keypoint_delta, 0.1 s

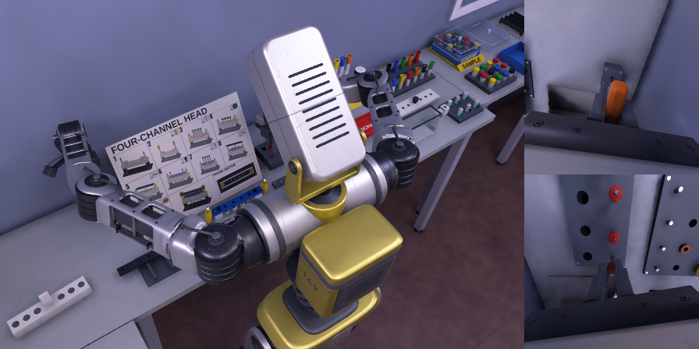R 68 1138 1085, 0 100 -1, 75 0 -66, 13. L -457 1085 865, -3 100 -2, -56 0 83, 15. Base. Camera 1216, 2 76 65, 100 -3 0

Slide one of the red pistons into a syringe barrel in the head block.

R500500500508500493490500509 L499508500508500488491500513 B500500500
